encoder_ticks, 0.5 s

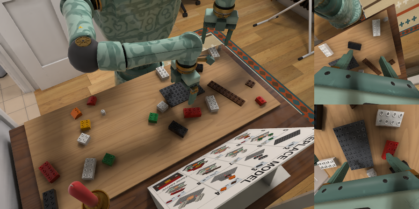R joints 107 18 -96 98 -120 102 -41, 486 -47 851, 0 1 -100, 100 -1 0, 110. L joints 125 47 -99 131 136 -103 77, 392 156 934, 1 1 -100, 60 80 2, 78. Torso joints 200. Base. Camera 872 -371 1470, -50 28 -82, 49 87 0
3263,2252,951,3166,681,3208,1580,110,3465,2586,919,3540,3592,877,2927,78,200,0,0,2048

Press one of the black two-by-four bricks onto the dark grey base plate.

3312,2311,922,2990,737,3217,1334,110,3333,2461,870,3545,3382,978,3023,78,200,0,0,2048
